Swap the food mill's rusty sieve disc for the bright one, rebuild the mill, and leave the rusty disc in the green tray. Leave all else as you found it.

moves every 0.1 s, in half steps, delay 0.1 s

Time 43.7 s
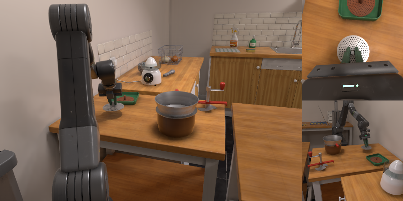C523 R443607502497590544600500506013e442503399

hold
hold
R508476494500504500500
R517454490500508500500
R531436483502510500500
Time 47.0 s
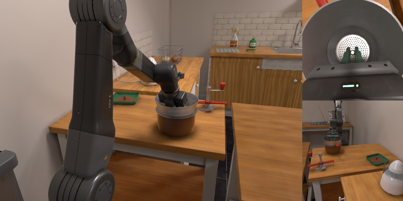C523 R522604462522590538586500449013e466495379

hold
hold
R498500500
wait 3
R498500500500500500517
hold
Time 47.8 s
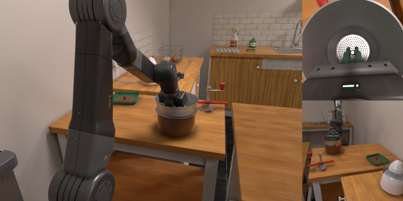C523 R522604462522590538586500448013e466495379

hold
hold
hold
hold
R500486498
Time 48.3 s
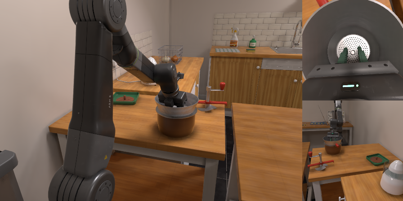C523 R521604462522590537586500449030e466495380

R500466498
R499444498
R499422498
R505410503
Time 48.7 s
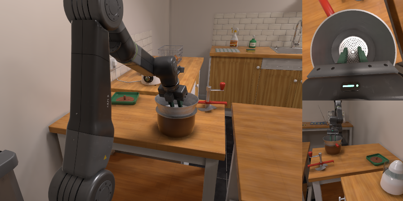C523 R522595462522590537586500448030e465494376

R515410512502496499500
R533432531507492498520
R557464552509486498500
R572490566511482497500
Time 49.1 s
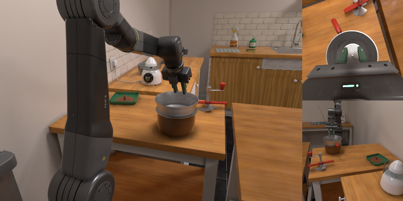C523 R527578467522588541588501452030e464492371

R575498569512480495500
R574494566514482495500
R576494567514482495500
R576494567514482495500
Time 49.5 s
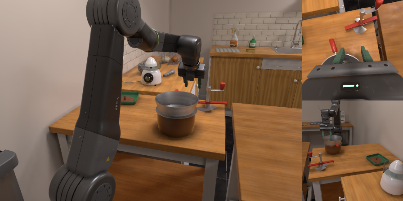C523 R544577482517584552594502465050e474498383

R574494566514482495500
R571492563512482495500
R566492558511482497500
R556494549511486497500
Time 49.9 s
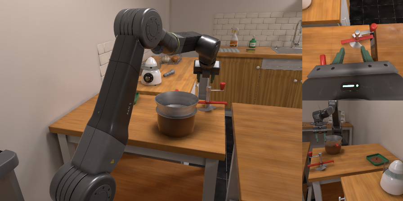C523 R560576496512579560598501479050e487507395

R540496537509490498500
R522496520505494497500
R509496506
hold
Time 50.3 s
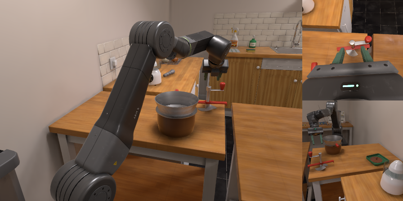C523 R569576503509576565599500486050e496515402

hold
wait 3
R496498499
hold
hold
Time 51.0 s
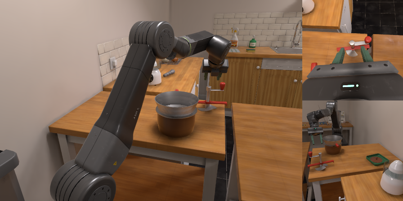C523 R569576503509575565599500486050e496515402

hold
R499512512
R497528526500498500500
R498542539
R500544539
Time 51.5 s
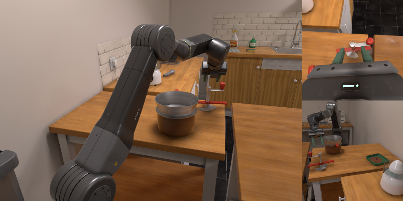C523 R569580507509576565599500487050e497518405

R500540533
R499532527502498500500
R498528522
R500524516
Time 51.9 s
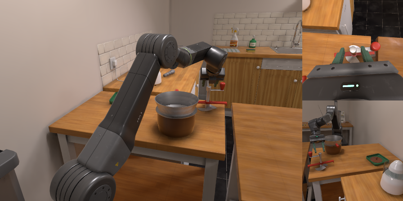C523 R569589515508575565599501488050e499525411

R499512510
hold
hold
R497498497500500500493
hold
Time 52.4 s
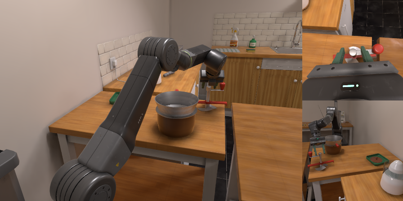C523 R569592517508575566599501488050e500527413

R498500500
hold
R499498498500500500493
hold
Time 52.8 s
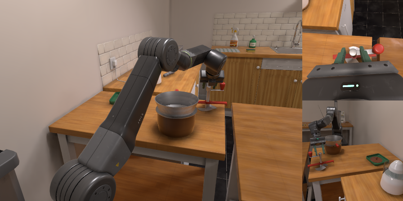C523 R569592517508575565599501488036e500528413

R499498498500500500493
R498498500
R498498500500500498493
hold
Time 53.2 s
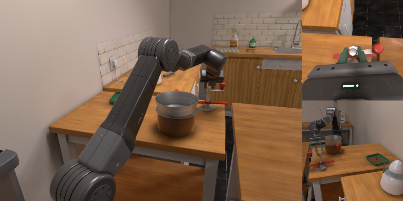C523 R570592517508575565599501488024e500528413

R496498499500500500493
hold
R496498499500500500493
hold
R499498498
hold
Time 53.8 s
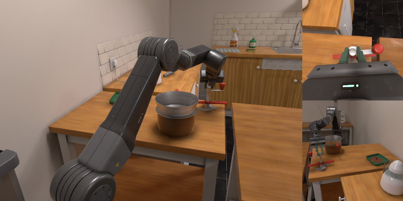C523 R569592517508575566599500488023e500527413

hold
R498484500
R498468500
R499452498
R497446497
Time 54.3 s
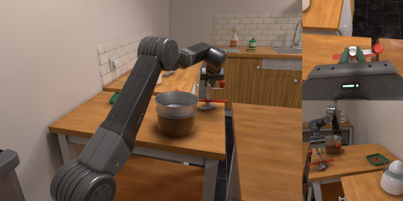C523 R569588517508575565599501488023e500527413

R499450498
R498464500
R498480500
hold
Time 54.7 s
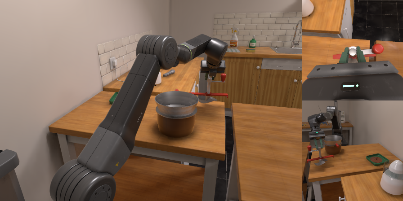C523 R569580517508575565599500488023e499526412

hold
hold
R494474492
R487450484
R476430471
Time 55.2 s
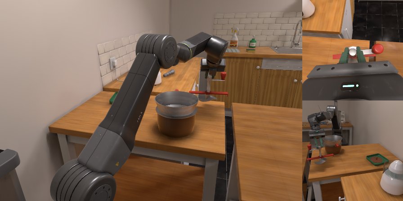C523 R569576516508575565599501488023e499525412

R463422460
R452422447
R443428438
R439438433
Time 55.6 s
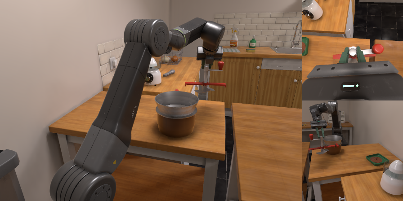C523 R561561507508575566599500488023e492514403

R436446428
R432454425
R431458423
R429466422
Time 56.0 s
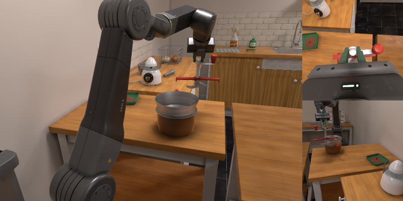C523 R546550491508575566599500487023e480501387

R429474420
R429486420500498500500
R429498420
R436518428
